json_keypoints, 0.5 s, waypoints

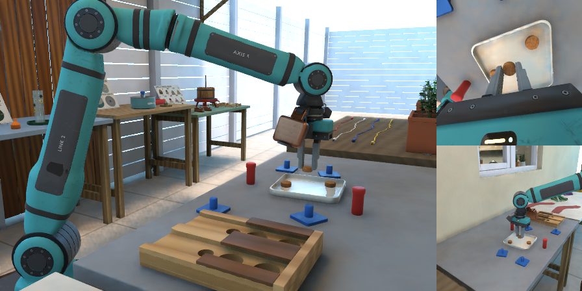R 537 509 63, 0 0 -100, 97 24 0, 25. Camera 1029 -351 304, -68 71 -19, 72 69 0
{"arm": {"points": [537.6, 509.0, 183.5, 515.7, 503.7, 63.5, 559.2, 514.2, 63.5]}}

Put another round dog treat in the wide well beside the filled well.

{"arm": {"points": [581.0, 377.4, 206.5, 560.4, 371.7, 86.6, 601.0, 381.9, 86.5]}}
